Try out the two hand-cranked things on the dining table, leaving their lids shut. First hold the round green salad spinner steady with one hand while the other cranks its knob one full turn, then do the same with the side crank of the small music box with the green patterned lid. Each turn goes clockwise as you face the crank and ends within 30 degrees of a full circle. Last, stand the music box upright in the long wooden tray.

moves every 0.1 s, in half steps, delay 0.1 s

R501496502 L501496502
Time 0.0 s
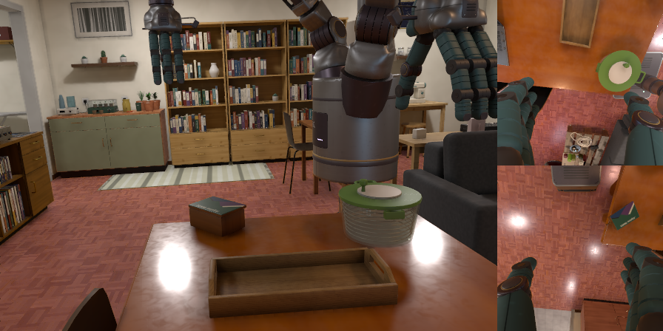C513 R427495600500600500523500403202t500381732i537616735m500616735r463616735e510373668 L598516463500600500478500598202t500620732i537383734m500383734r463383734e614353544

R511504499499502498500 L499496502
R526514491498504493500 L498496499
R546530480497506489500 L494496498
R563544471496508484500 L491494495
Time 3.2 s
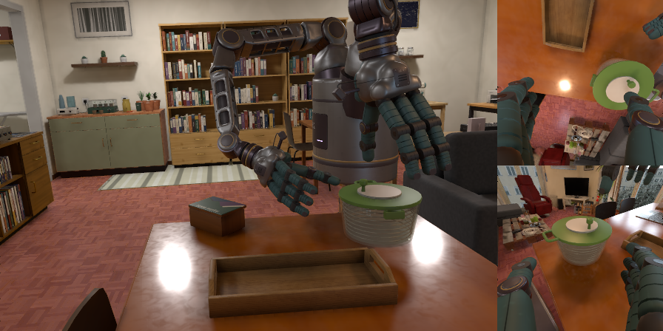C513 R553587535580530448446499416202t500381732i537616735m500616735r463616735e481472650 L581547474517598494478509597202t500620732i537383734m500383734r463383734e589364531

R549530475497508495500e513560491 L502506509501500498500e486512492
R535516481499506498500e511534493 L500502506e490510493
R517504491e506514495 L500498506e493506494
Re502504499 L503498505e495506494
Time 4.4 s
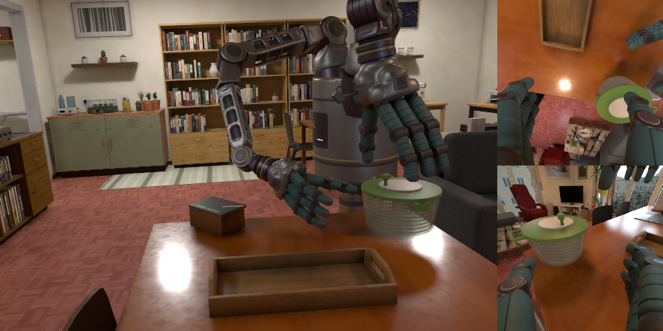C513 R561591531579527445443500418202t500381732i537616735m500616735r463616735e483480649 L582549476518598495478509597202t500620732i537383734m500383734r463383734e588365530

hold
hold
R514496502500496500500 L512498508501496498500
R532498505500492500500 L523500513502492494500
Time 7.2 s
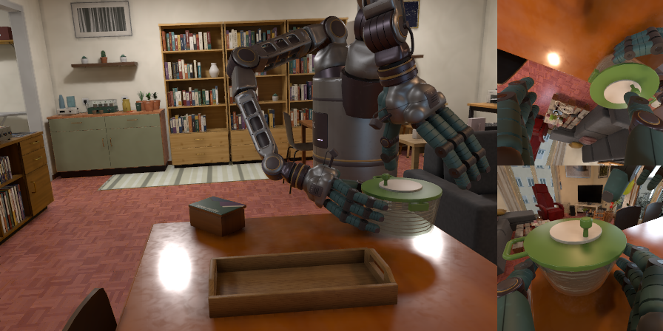C513 R592596529587527459458500409180t500390733i537602734m500598735r463598735e494486632 L607557488537593508455510589202t500620732i537383734m500383734r463383734e579373524

Rt500512502i500490501m500494500r500494500
Ri500488501m500494500r500495500
Rt500511501
Rt500512502i500488502m500494501r500498500 L503502503
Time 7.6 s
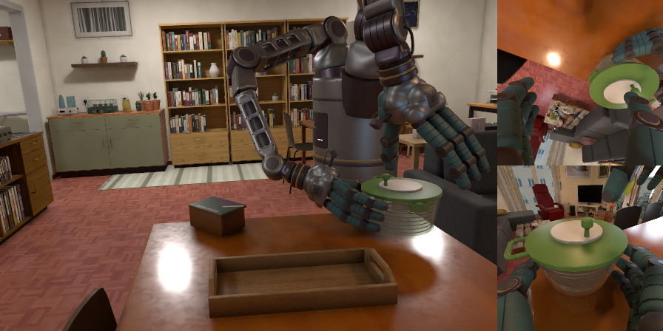C513 R592596529587527459458500409176t500392732i537602734m500596735r463592736e494486632 L607557488537593508455510589202t500620732i537383734m500383734r463383734e579373524

L507514506
L510526507e490526476
L512536508
L514536510
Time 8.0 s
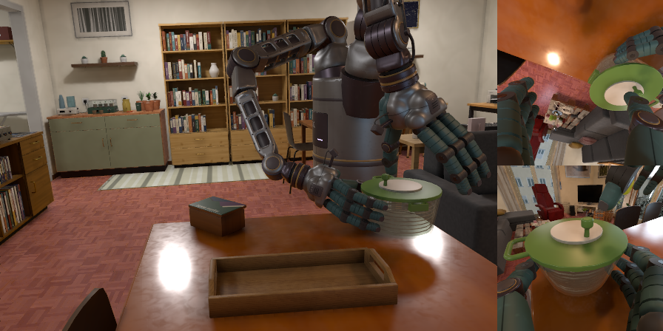C513 R592596529587527459458500409176t500392732i537602734m500597735r463591735e494486632 L609563489537593509455510589202t500620732i537383734m500383734r463383734e577377521

L510526509
L503512511
L493502517
L488496528
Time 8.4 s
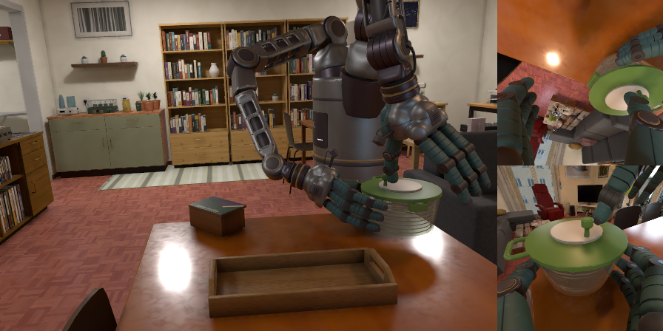C513 R592596529587527459458500409176t500392732i537602734m500597735r463591735e494486632 L609567491537593508455510589202t500620732i537383734m500383734r463383734e575380519

L485496537
L490496547
L499496554
L513496554
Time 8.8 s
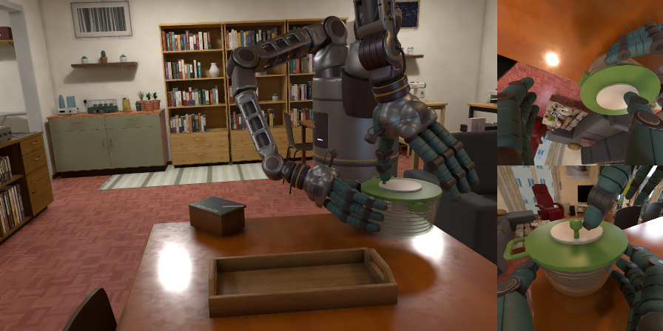C513 R592596529587527459458500409176t500392732i537602734m500597735r463591735e494486632 L607567499536593508455510589202t500619732i537383734m500383734r463383734e571378522

L524496551
L535498544
L542496535
L549496523
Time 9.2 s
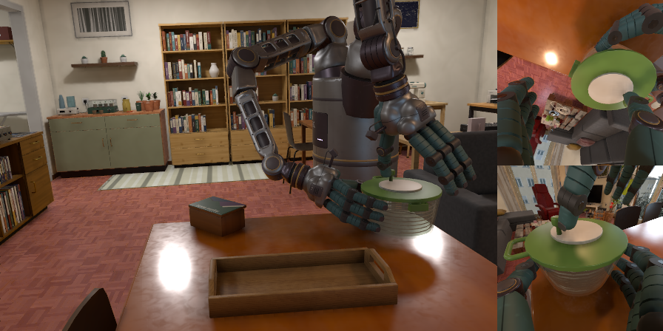C513 R592596529587527459458500409176t500392732i537602734m500597735r463591735e494486632 L613567508536593508455510589202t500619732i537383734m500383734r463383734e569377524

L555496512
L554498499
L553496489
L545496474
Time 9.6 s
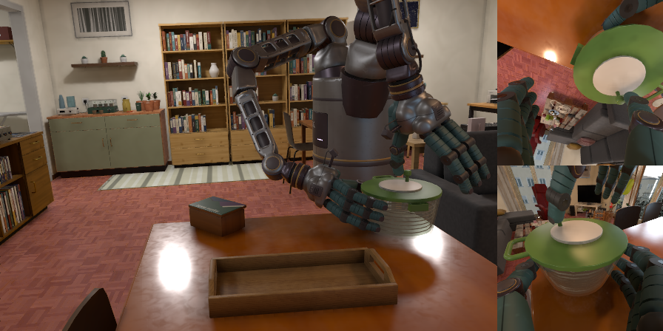C513 R592596529587527459458500409176t500392732i537602734m500597735r463591735e494486632 L624567508536593508455510589202t500619732i537383734m500383734r463383734e574378521

L539496466
L529496459e536508477
L518496453
L505496449
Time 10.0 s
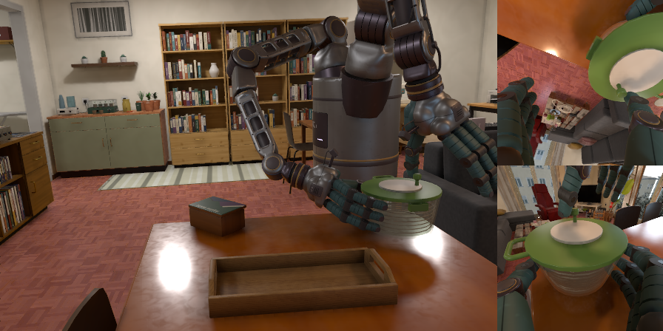C513 R592596529587527459457500410176t500392732i537602734m500597735r463591735e494486632 L630567499536593509455509589202t500620732i537383734m500383734r463383734e582378517

L491496452
L480496454
L470496460
L459496469
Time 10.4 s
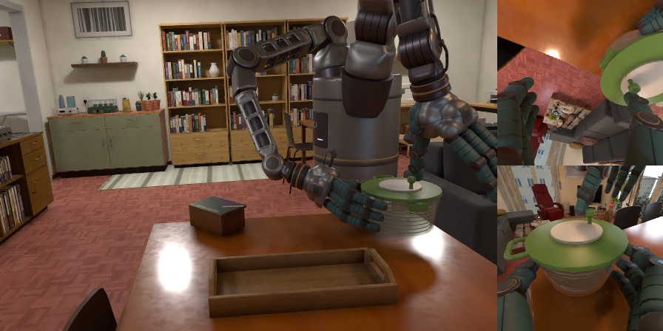C513 R592596529587527459457500409176t500392732i537602734m500597735r463591735e494486632 L627567489536593509455509589202t500620732i537383734m500383734r463383734e584380515

L454496480
L450498493
L449498504
L454496514
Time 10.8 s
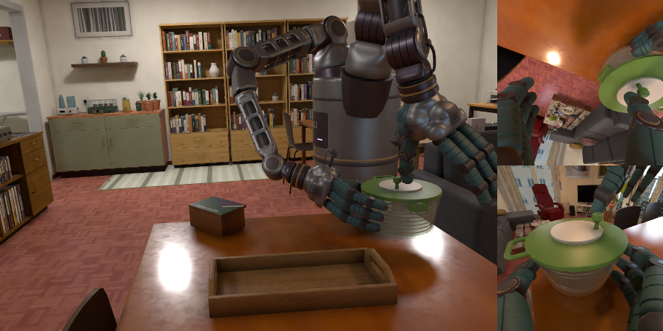C513 R592596529587527459458500409176t500392732i537602734m500597735r463591735e494486632 L616567486537593509455510589202t500620732i537383734m500383734r463383734e579381516

L462496522
L472496525
L481496523
L490496518
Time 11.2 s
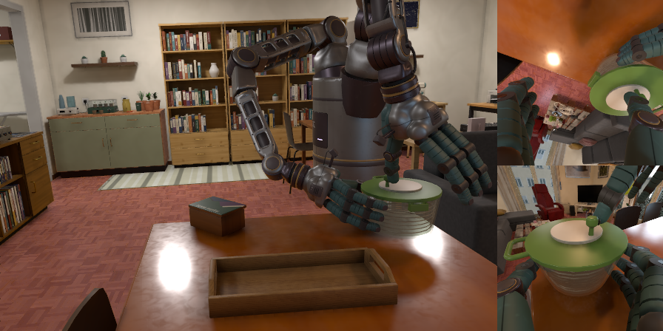C513 R592596529587527459458500409176t500392732i537602734m500597735r463591735e494486632 L609567490537593508455510589202t500620732i537383734m500383734r463383734e575380519

L494498513
L498494508
L498488499
L498476493
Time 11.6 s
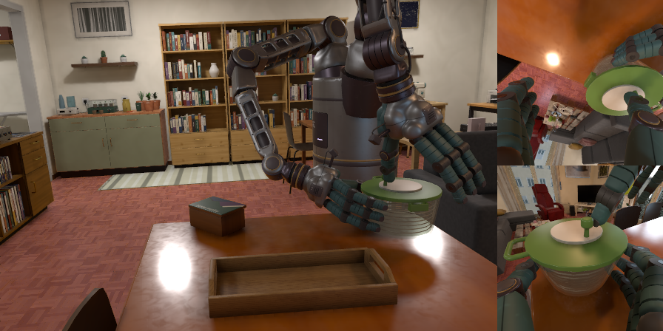C513 R592596529587527459458500409176t500392732i537602734m500597735r463591735e494486632 L608566492537593508455510589202t500620732i537383734m500383734r463383734e574379520

L495466490
L494462492
L493468496
L496478499
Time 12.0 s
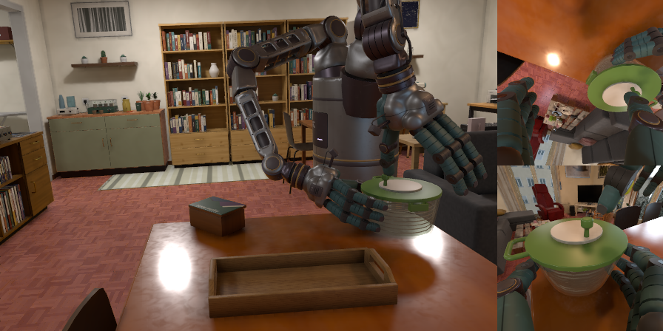C513 R592596529587527459458500409176t500392732i537602734m500597735r463591735e494486632 L607560489536593508455510589202t500620732i537383734m500383734r463383734e578374523

L498488499
hold
hold
hold
